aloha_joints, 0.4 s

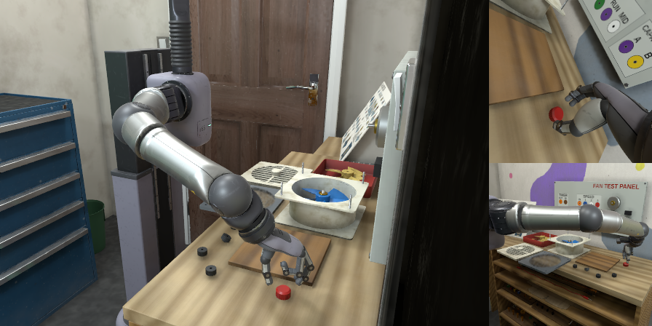R joints 103 68 56 56 -40 -52 -62, 543 -450 37, 0 0 -100, 86 52 0, 40, tips 13 13 105, 20 66 105, 5 66 105, -9 34 56. Torso joints 697. Base. Camera 717 -1015 463, -39 86 -33, 91 41 0
[1.803, 1.182, 0.971, 0.985, -0.695, -0.908, -1.078, 0.49, 0.013, 0.013, 0.105, 0.020, 0.066, 0.105, 0.005, 0.066, 0.105, -0.009, 0.034, 0.056, 0.697, 0.000, 0.000, 0.000]

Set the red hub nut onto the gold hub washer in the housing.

[1.727, 1.164, 0.979, 0.958, -0.636, -0.867, -1.135, 0.50, 0.013, 0.013, 0.104, 0.020, 0.066, 0.105, 0.005, 0.066, 0.105, -0.009, 0.034, 0.056, 0.697, 0.000, 0.000, 0.000]
